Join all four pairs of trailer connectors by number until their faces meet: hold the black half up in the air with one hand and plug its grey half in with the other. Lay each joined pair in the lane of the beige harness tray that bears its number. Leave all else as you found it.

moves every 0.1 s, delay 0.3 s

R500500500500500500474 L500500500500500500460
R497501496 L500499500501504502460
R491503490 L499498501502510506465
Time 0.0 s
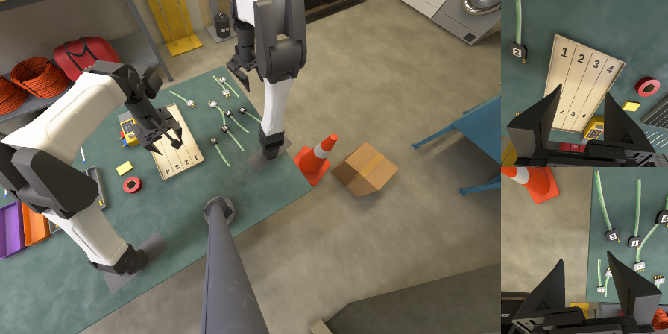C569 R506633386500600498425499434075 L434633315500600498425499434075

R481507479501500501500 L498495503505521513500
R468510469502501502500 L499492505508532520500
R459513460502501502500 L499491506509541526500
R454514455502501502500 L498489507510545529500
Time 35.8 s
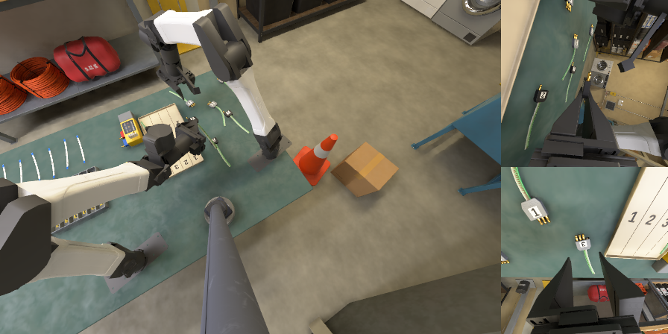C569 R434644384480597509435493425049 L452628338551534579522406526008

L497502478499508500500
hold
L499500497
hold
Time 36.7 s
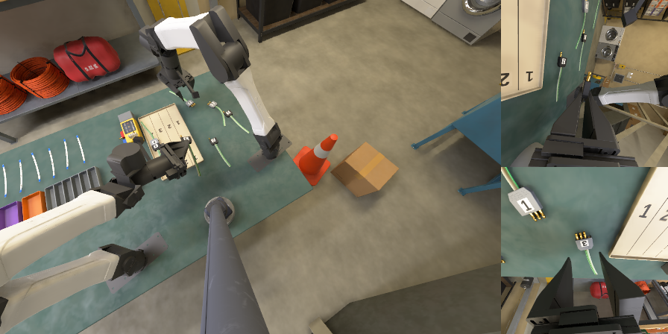C569 R432647385479597512434495425049 L450627319570535562529407521008

R499523499499501499500
R498521498
R499516500
R500511500
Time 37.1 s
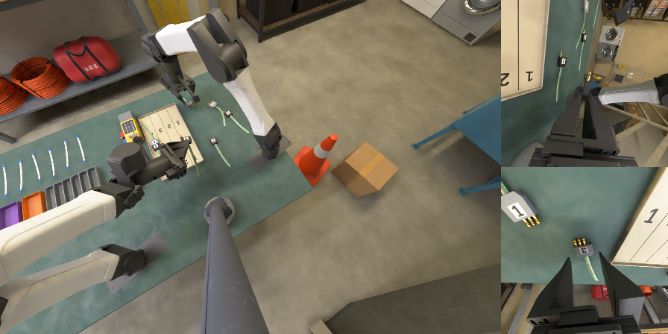C569 R432653385481597512433496426049 L450627319570535562529407521008

hold
R500508500500500500460
R500508500500500499460
R500509498500500499462
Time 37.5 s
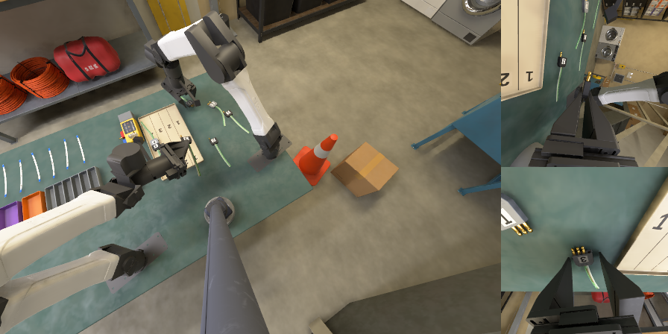C569 R432657385481597512433496426049 L450627319570535562529407521008

hold
hold
hold
R502501499
R502492499
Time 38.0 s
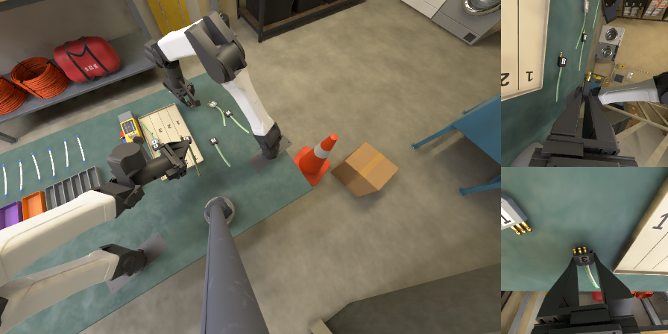C569 R431657385480597513433496426032 L450627319570535562529407521008

R502477496499501499500
R500462493499502501500
R501455483498505505500
R502456467495508508500
R504464450492511510500
R506472437489514512500
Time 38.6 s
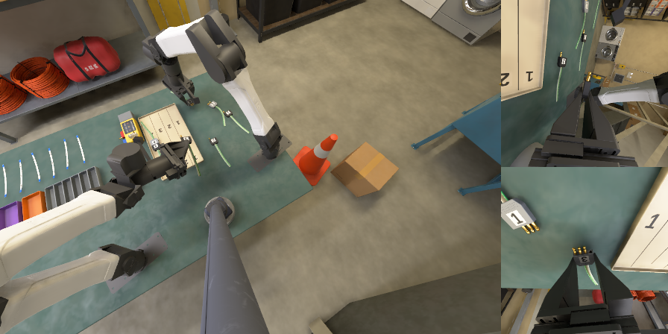C569 R433652383483598511432496427032 L450627319570535562529407521008

R509478428488515512500
R510479426487516512500
R509482433489514511500
R510485442491512509500
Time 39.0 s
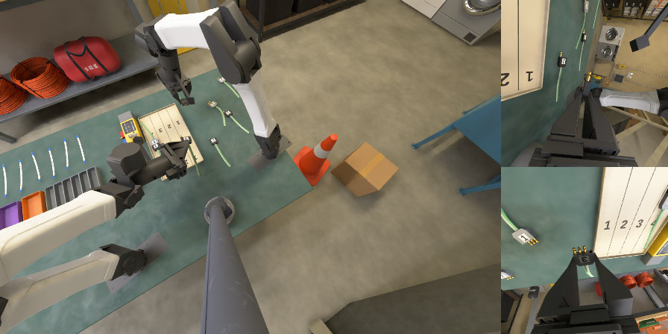C569 R434638367472596505425481437032 L450627319570535562529407521008

R511491455494508506500
R512495466
R510498477
R507499485
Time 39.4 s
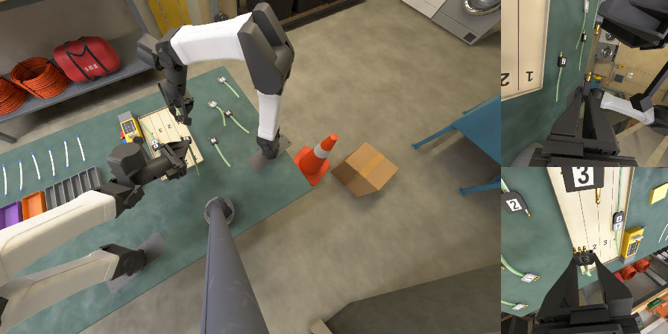C569 R437631342459591498419462456032 L450627319570535562529407521008

R503499492
hold
hold
hold
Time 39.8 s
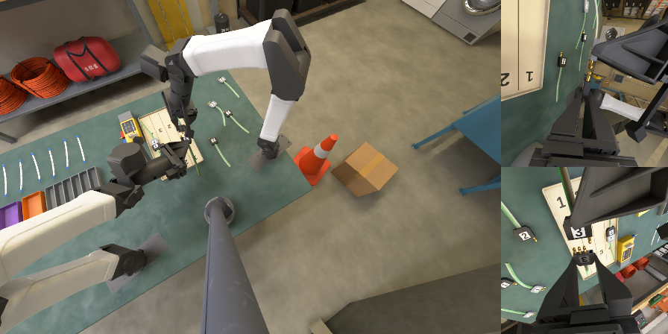C569 R441630332457590496418459459032 L450627319570535562529407521008

R500500497501501502500
R501500495502501503500
R501499494503500503500
R499499496
R498499498502500502500
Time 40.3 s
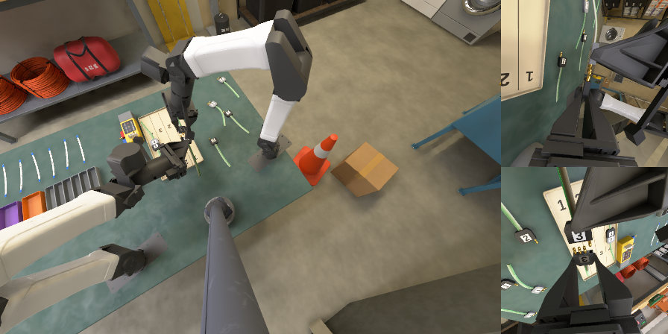C569 R441630331457590496418459460032 L450627319570535562529407521008

hold
hold
hold
hold
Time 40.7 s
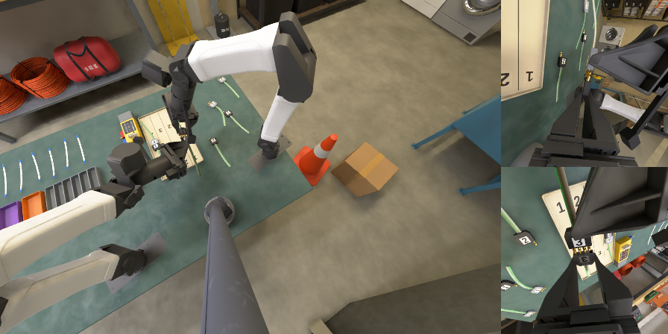C569 R441630329454589499419458458032 L450627319570535562529407521008

R500499499499501500500
R501498498498501499500
R502498495
R503499494499499499500 L499498500
R506500490497498498500 L494496504502498501500
R511501485495497496500 L490493508503495502500
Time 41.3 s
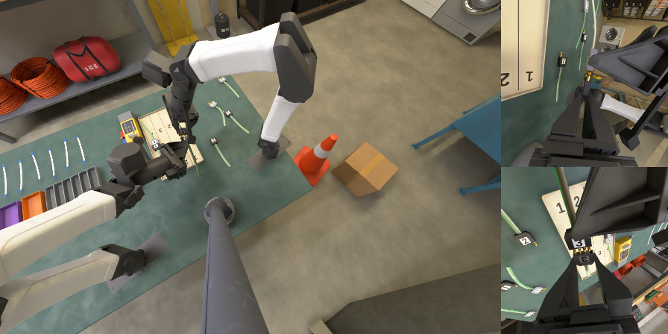C569 R442630329455589499419458459032 L450627319570535562529407521008

R511501484494497496500 L490492508504495501500
L491492508
L491492508504495501500
hold
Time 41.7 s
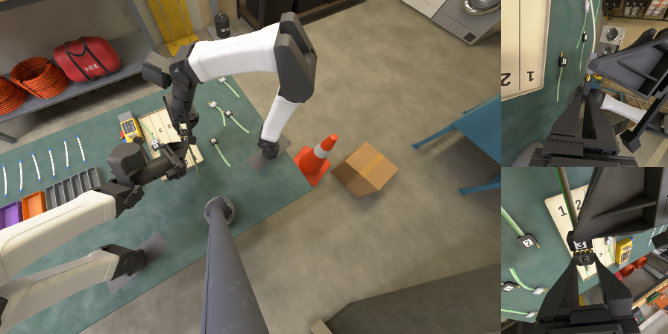C569 R443630328456590498419459459032 L449627319570536562529407521008

hold
R520502473491491494500 L482488516506490502500
R528502462487487491500 L474484522508486503500
R532503459484492488500 L471483524509484504500
R536503454480497484500 L466481526510481504500
R554501436472492478500 L448471536514472506500
R574498416463483472500 L427460546519462509500
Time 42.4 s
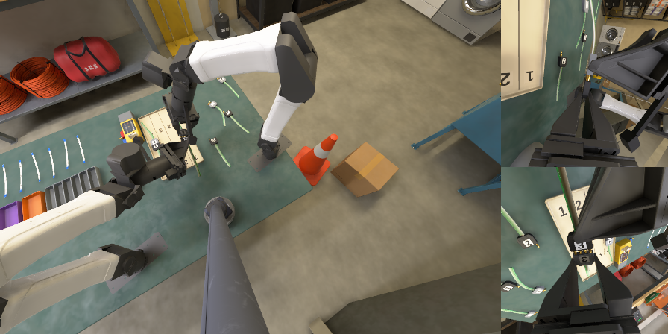C569 R443630327456590497419459458032 L449627319569536562529407521008

R590492401455479467500 L409451551523453510500
R603487389448478461500 L394442555526445511500
R610482382443478457500 L383436557528440511500
R615477380439478454500 L375431558529436512500
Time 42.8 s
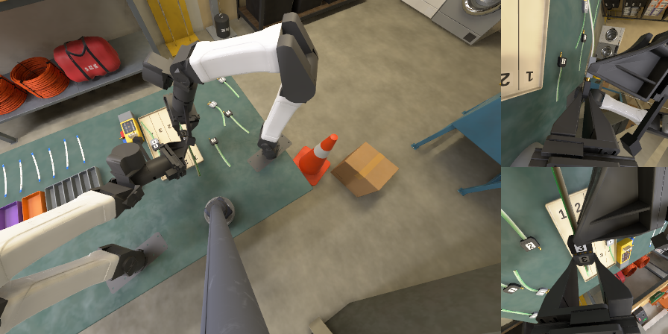C569 R445630326458590496417460461032 L448627319568536564529407521008

R618474377438478453500 L371429559530434512500
R616474379 L373429558530435512500
R597484396449480462500 L395441553526447510500
R574494417462483472500 L421456546520460508500
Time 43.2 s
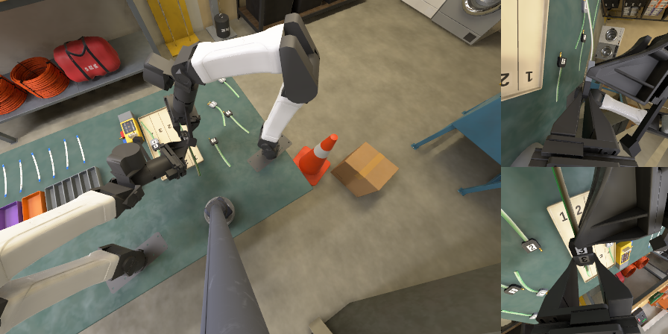C569 R446630324459591494418460460031 L447627320567536565529407522008

R548500441475487482500 L450469534514474505500
R524505466487491491500 L477482521508487503500
R506503488496495498500 L495492507503497501500
R492500506504500504500 L510499495499505498500
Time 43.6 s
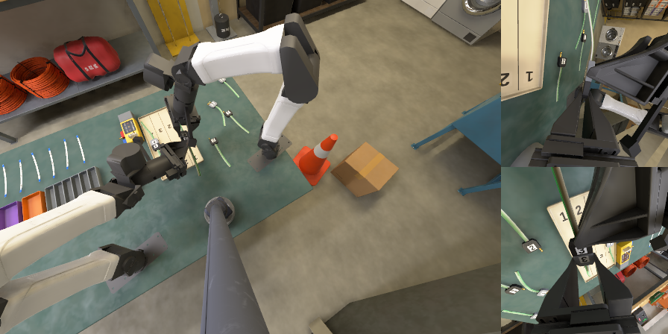C569 R445630325458591496417460461031 L448627319568536563529407521008

R487498514507502506500 L517503489496508497500
R484496519509503507500 L519505486495510497500
R483496519510503507500 L518506486495510497500
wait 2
L517505486
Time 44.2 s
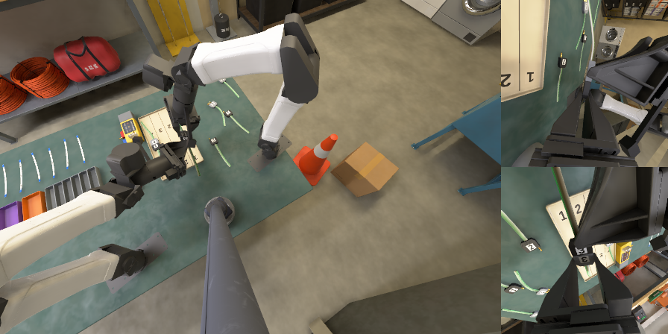C569 R443629327455589500417459462031 L450627318571536561529407521008

R483495518
R485496516508502507500 L516505487495509497500
R492498507504499504500 L508502494497505498500
R499501497500497501500 L501499500499501499519
R500501496499496501500 L500498502500500499500
L501498501
R499501499501498501500
L501498500
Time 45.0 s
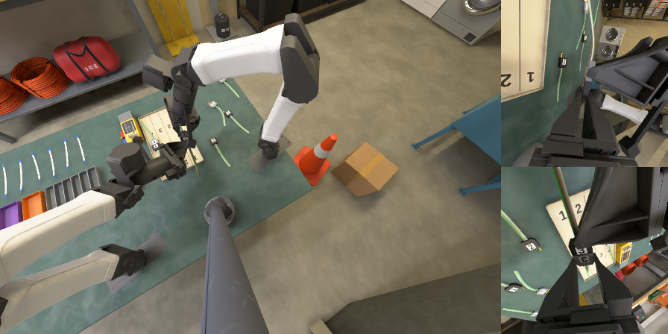C569 R444630326456590499418459461031 L449627319570536562529407521013

L497495497
R496499501 L491491493500500500500
R490499504502499499500 L482485485500498501500
R482500506504499497500 L473483479500494501500
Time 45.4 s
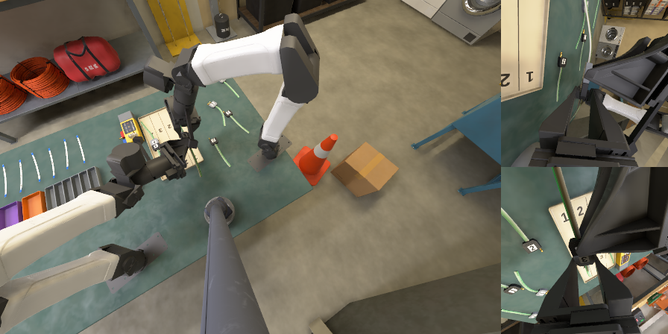C569 R444630325456590498418459460031 L450627319571535561529407521027

R466501514506499493500 L465485478500487503500
R456504519509499488500 L460487481501480505500
R446506521511498485500 L456492484501472507500
R447509520511498484500 L452496487501467508500
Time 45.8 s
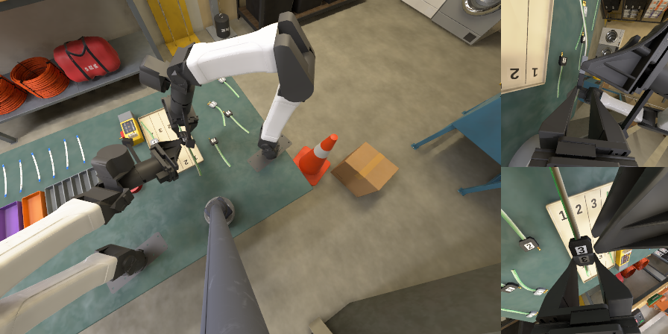C569 R441630326458591499418461458031 L443623314568536564529407522027

R454512518509498485500 L452498488501465508500
R463515516507499487500 L454497488501467507500
R476521511505499490500 L464497489501475505500
R485525506503499494500 L475498492500483504500
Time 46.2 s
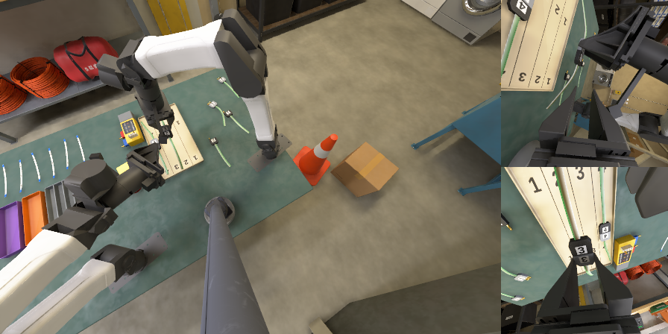C569 R423632334473596511414481454031 L428618308541539582528409529027

R494523502 L487501495500491502500
R497516501
R499509500 L499500499500499500500
hold
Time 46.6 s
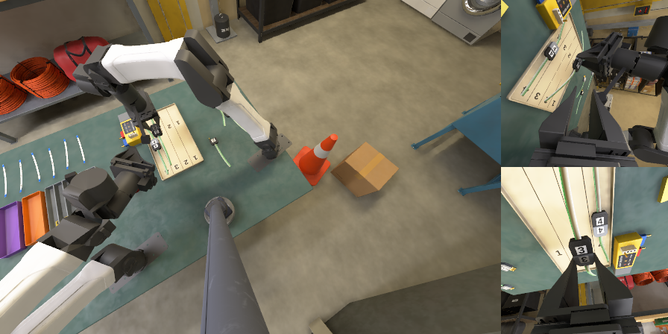C569 R412639338485597518412495452031 L414617304508540591524410537027

hold
hold
R500505499
R500510500501500499500
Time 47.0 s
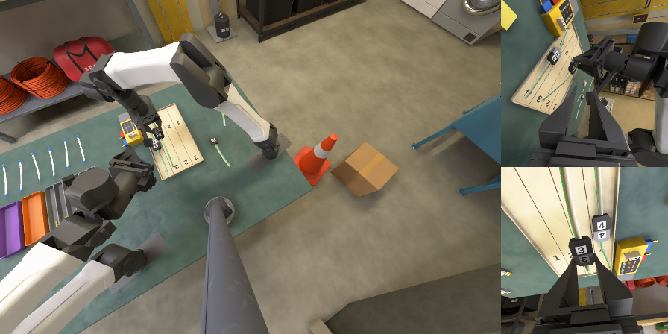C569 R411642339485597518412496452031 L412617304505540591523411538027

R499517500
R499521500
R499523499501500500500
R499523499
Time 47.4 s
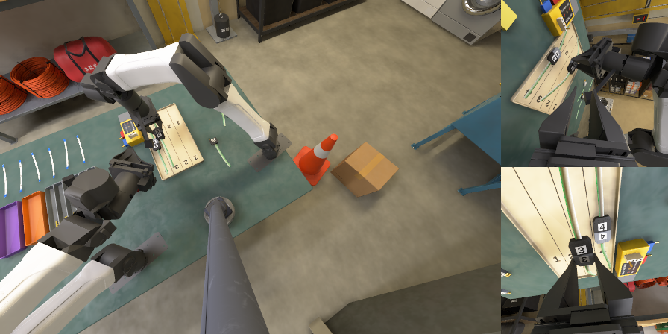C569 R412644339486597518412496452031 L412617304505540591523411538027

R499519499
R500516500
R501512500
R500509500
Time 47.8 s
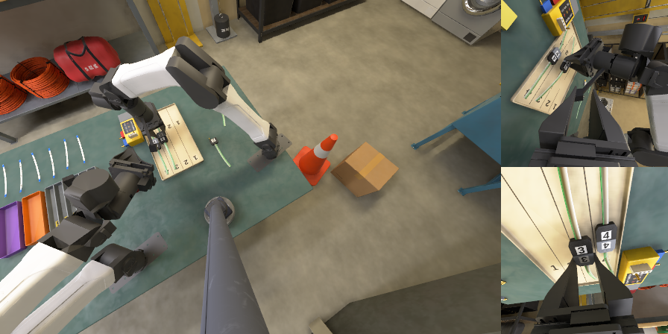C569 R411652339486597519412497452031 L412617304505540591523411538027

hold
R500504499500500499500
hold
hold
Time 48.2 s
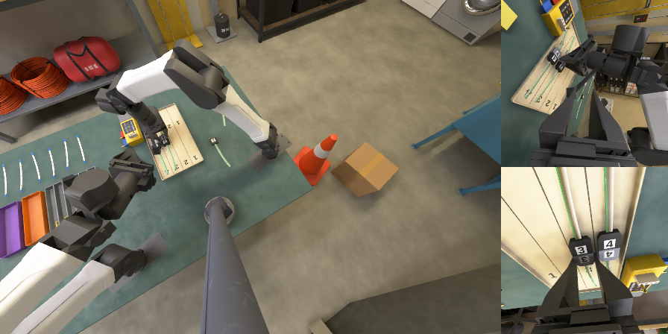C569 R411656339486597519412497452031 L412617304505540591523411538027

R500503500500500499510
R500503500500500499505
L501500500500499499500
R501501500 L502500501500497494500
R501496500 L504500504499494487500
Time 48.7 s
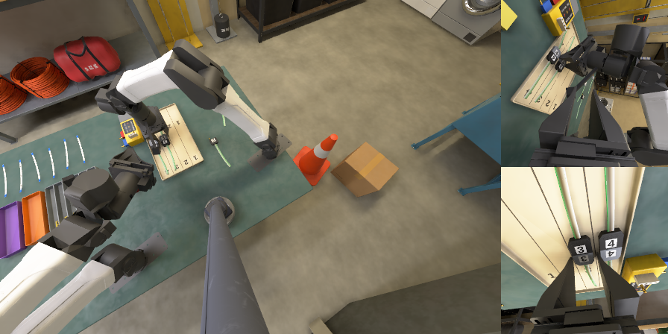C569 R411656339486597519412497452041 L412617304505540591523411538027

R501487501 L507498507499489475500
R502478502 L511497509499484464500
R508472504 L514497510499480456500
R516469508500499500500 L515497511498479453500
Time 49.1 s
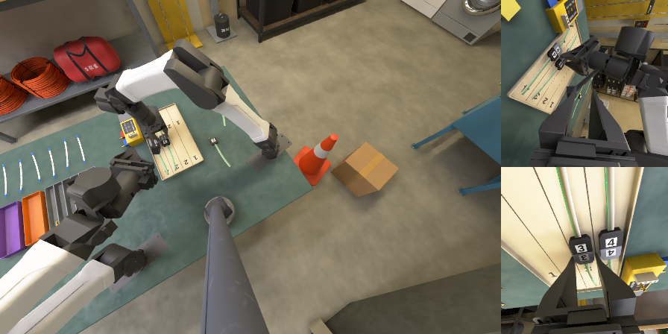C569 R411654339486597519412497452036 L413618305505541591511409540027

R530473516498498500500 L516497512498478451500
R542482522497497499513 L516497511498478451500
R554492526496496498500 L517498511498478451500
R558498528496495498500 L516499511498478451500
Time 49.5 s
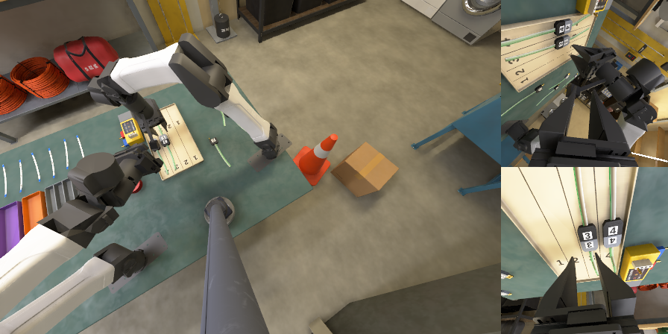C569 R415645341488597519413498451036 L418617308504540592451421537027

R561500529496495498500 L515499512498478450500
R561501529496495498500 L514498512498479451500
R563501529495495498500 L515497512499479450500
R563501529495495498500 L515496512499479450500
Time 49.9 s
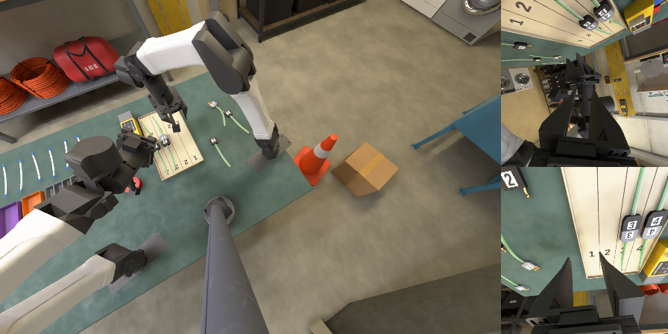C569 R435642351489599513415498447049 L424617312503539592406469517027

R562502529495495498500 L515496512499478450500
R559504527496495498500 L515496512499478450500
R550507521496496499500 L516495512499479450500
R539510516497497499500 L516497511499479450500
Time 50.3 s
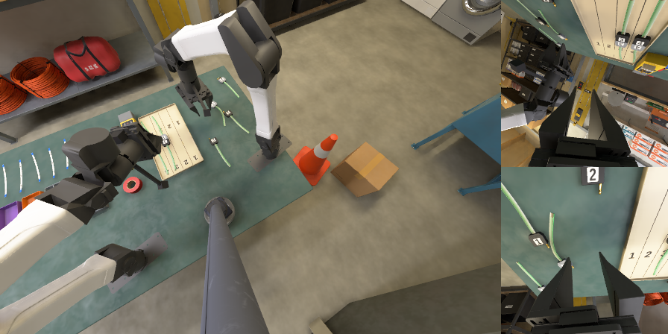C569 R458643363492599507418498442049 L430617316503539592406533490027

R523512510 L514499510499480452500
R511511505 L512502509498482456500
L510502507498486466500
L508501505499490476500
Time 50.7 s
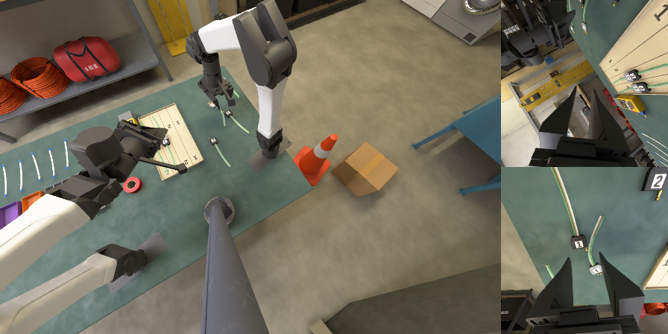C569 R475646371494600503421497439049 L436615321503538593451581468027

L504500503500494487500
hold
hold
L500503500
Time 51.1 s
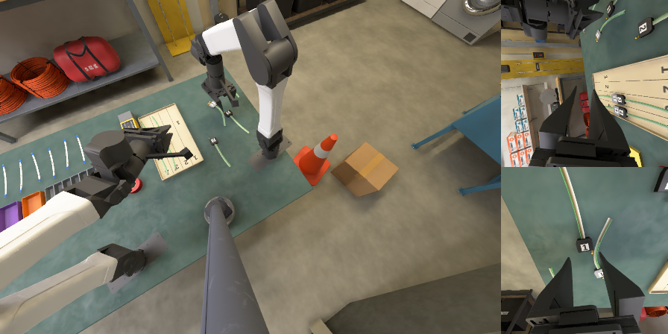C569 R477648372494600503421497439049 L439614323503538593493592462027

R499502499
R498505499498500503500
R498509500495500505500
R498515500493500507500
R499521500492501508500
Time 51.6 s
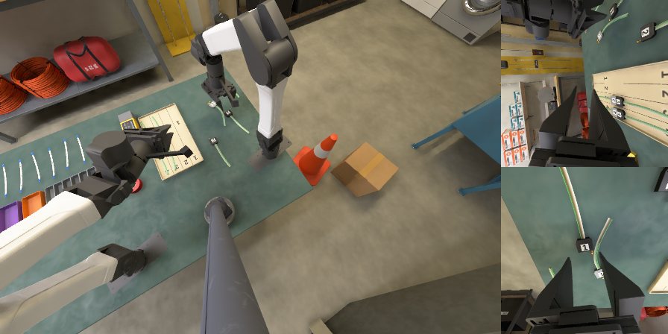C569 R477649372494600503421497439049 L439614323503538593496593463027

R500521500493501507500
R499519500495500505500
R499513500
R500500500500500500500 L500500500500500500500
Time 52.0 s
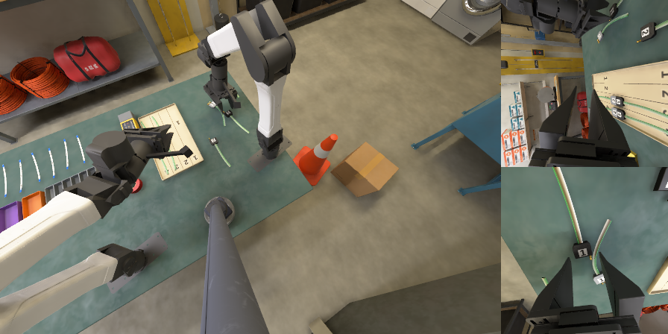C569 R476654372485599494421485440049 L439614323503538593496593463027

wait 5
R500502500501500499500
R501503500501500498500
R501505501502500498500
R501505501502500498500
R501505501
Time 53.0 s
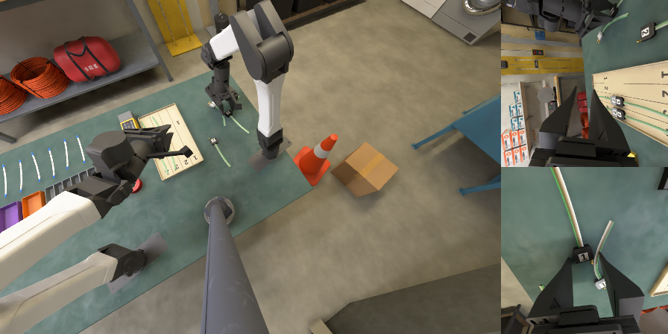C569 R476656372484598493422482440049 L439614323503537593496593463027

hold
R501505501
hold
R501505501501500499460
R501505501501500499460
R501505501501500500460
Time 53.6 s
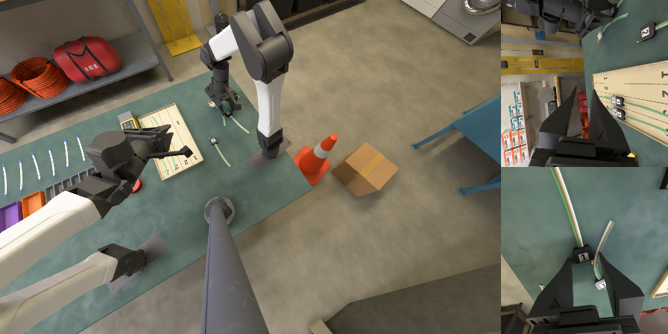C569 R476656372485599494421484440049 L439614323503537593496593463027

hold
R500505500
hold
R501505501500500499500
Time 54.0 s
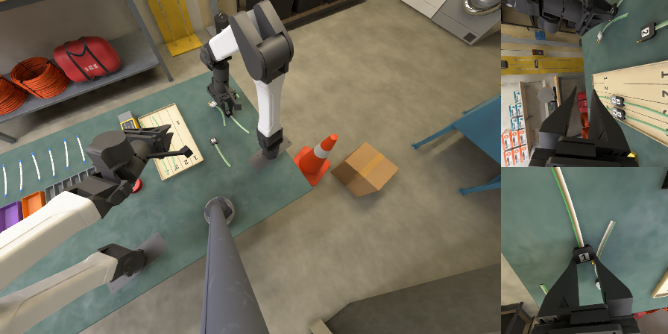C569 R476656372485599495421485441032 L439614323503537593496593463027

hold
R500505500
R500503500
R500497501
R500488501
R500473501500501499500
R498461501500504499500
R494459499498512499500
R490466496496521497500 L502501501
R485478492492530495500 L508504504500497501500
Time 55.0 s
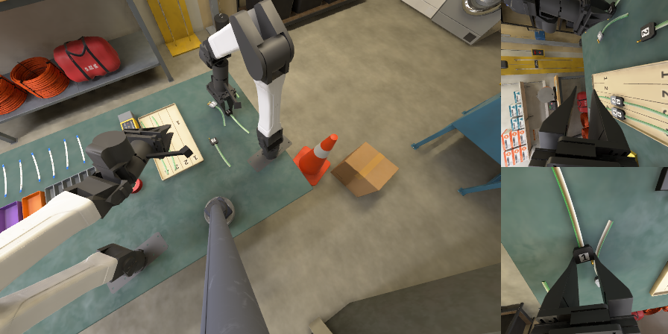C569 R476653372486599493421485441032 L439614323503537593496593463027

R481486490490538494500 L518508509501494503500
R479492490489542493500 L534513517501490506500
R477494490489543493500 L545517525502486508500
R477494490489543493500 L545518532503485509500
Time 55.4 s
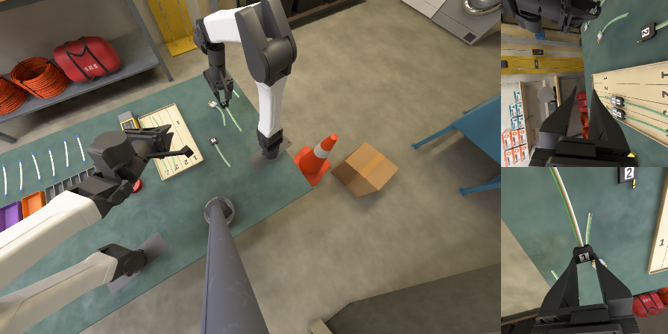C569 R473640370488599492409486462032 L440615324501538593496593463027

R477493490488543493500 L535519536503487508500
R477493489488543493500 L514518538502491505500
R477493489489542493500 L498516537
R478494489489541493500 L489513530500498501500
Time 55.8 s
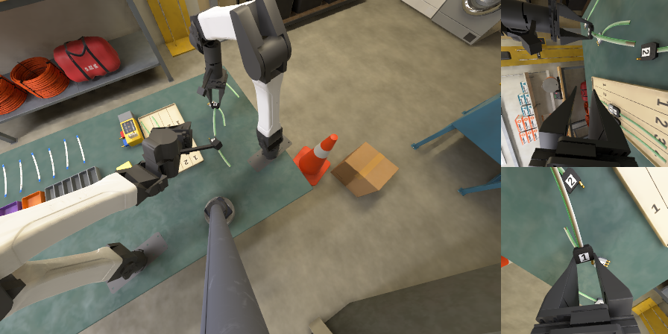C569 R465638367490598484402493518032 L454621332483535592493593463027

R480494490490539494500 L490509522
R485495491492530495500 L494505513
R490495493494521497500
R495497496496511498500
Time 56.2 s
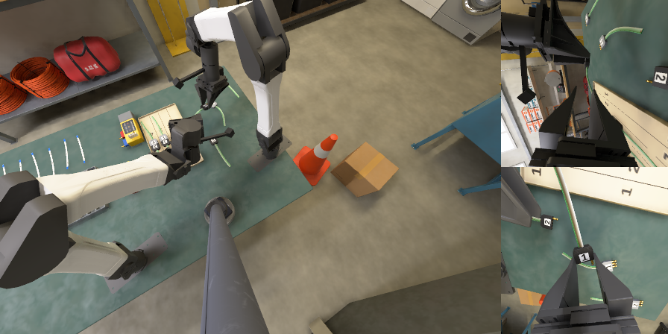C569 R457635363488596475426508567032 L455627345474533591492593464027

R498498497498505499500
hold
hold
hold
